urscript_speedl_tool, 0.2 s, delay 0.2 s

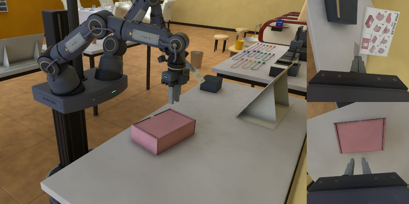R 94 415 921, -1 100 0, 72 0 69, 22. L 243 462 1481, 71 50 -49, 41 -87 -29, 0. Base. Camera 1409, 1 42 91, 100 -3 0

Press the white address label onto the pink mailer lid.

speedl(in_tool([-0.002, -0.003, -0.003, 0.00, 0.00, 0.00]), a=5) # right
rq_move(205) # right
speedl(in_tool([-0.277, 0.032, 0.062, 0.00, -0.08, 0.05]), a=5) # left
rq_move(255) # left
set_base([0.000, 0.000, 0.00])
